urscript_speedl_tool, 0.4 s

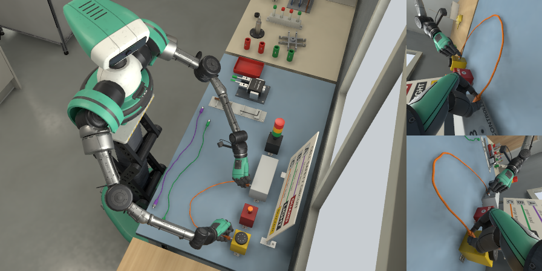R 123 1632 621, 49 86 -15, 30 0 96, 3, tips 15 34 125, 16 60 126, 7 45 63, -10 43 55, -22 42 50. L 218 1634 870, 48 85 -20, 40 0 92, 3, tips 16 -34 125, 15 -60 126, 7 -45 62, -10 -44 55, -22 -42 50. Base. Camera 1681, 1 82 57, 100 -2 0

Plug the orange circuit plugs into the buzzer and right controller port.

speedl(in_tool([-0.002, -0.001, 0.001, 0.00, 0.00, 0.00]), a=5) # right
rq_move(228) # right
set_thumb([0.000, -0.018, -0.002]) # right
set_index([-0.001, 0.015, -0.001]) # right
set_middle([0.000, -0.002, 0.007]) # right
set_ring([0.000, -0.006, 0.005]) # right
set_little([-0.001, -0.002, 0.005]) # right
speedl(in_tool([0.000, 0.000, 0.000, 0.00, 0.00, 0.00]), a=5) # left
rq_move(229) # left
set_thumb([0.000, 0.013, 0.000]) # left
set_index([-0.003, -0.014, -0.002]) # left
set_middle([0.000, 0.004, 0.007]) # left
set_ring([0.000, 0.003, 0.006]) # left
set_little([-0.001, 0.003, 0.002]) # left
set_base([-0.001, 0.000, -0.001])
